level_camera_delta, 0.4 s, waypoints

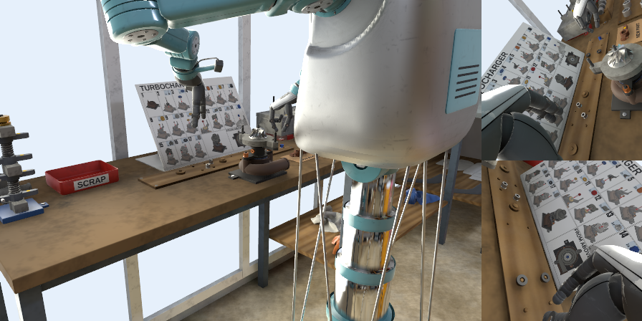R 145 318 1422, 0 100 -1, -99 0 12, 4, tips 16 33 124, 16 60 125, 6 44 74. L -116 204 1033, 0 100 0, -3 0 -100, 96, tips 16 12 123, 24 -106 124, 7 -106 126. Base. Camera 406, 0 30 95, 100 0 0

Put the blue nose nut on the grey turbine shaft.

R512535532501499500505t499497501i500503501m500500500 L500500500500500500500t500500501i500499500m500500500 B500500500
